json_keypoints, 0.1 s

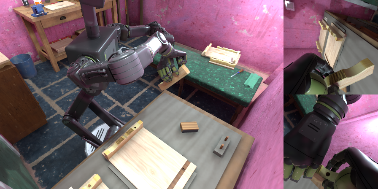R 476 -10 284, 44 -24 -86, 49 87 0, 19, tips 15 27 124, 23 61 125, 6 60 126, -10 43 56, -22 42 51. L 427 17 203, 54 -33 -77, 54 84 1, 20, tips 15 -27 124, 21 -61 125, 4 -62 125, -13 -62 122, -28 -62 110. Base. Camera 417 -751 797, -14 71 -69, 98 19 1
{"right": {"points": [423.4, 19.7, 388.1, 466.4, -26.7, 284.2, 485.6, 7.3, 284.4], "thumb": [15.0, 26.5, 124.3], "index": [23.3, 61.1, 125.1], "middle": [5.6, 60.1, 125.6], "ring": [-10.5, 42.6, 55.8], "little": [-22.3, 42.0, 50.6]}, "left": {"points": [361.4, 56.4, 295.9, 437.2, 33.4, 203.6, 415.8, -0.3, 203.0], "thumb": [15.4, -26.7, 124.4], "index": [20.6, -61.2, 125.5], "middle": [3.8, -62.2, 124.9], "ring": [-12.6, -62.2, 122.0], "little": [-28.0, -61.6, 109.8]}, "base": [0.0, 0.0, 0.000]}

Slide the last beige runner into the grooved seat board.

{"right": {"points": [423.1, 19.4, 388.4, 469.4, -20.8, 284.5, 481.4, 0.5, 284.5], "thumb": [14.0, 41.5, 120.3], "index": [22.3, 54.1, 123.1], "middle": [5.5, 53.1, 123.6], "ring": [-10.6, 42.7, 55.8], "little": [-21.9, 42.1, 50.4]}, "left": {"points": [362.7, 57.0, 296.0, 434.4, 27.7, 203.5, 421.1, 6.6, 203.2], "thumb": [17.4, -48.0, 117.7], "index": [20.1, -49.5, 121.7], "middle": [4.0, -57.8, 123.0], "ring": [-12.3, -59.0, 121.2], "little": [-27.3, -58.3, 109.2]}, "base": [0.1, 0.1, 0.000]}
